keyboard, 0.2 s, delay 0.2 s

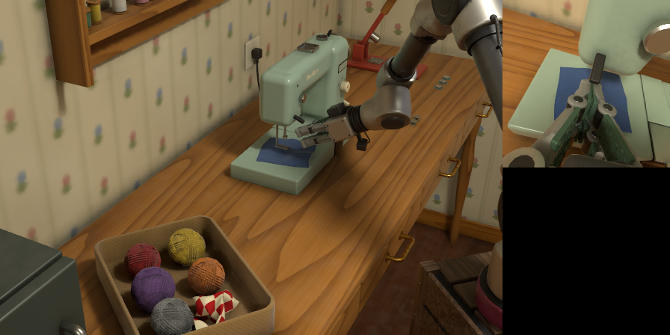R 137 801 1576, -76 50 42, 48 0 88, 0. Camera 1678, 0 49 87, 100 0 0

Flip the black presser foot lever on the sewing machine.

> d1 r4 s1
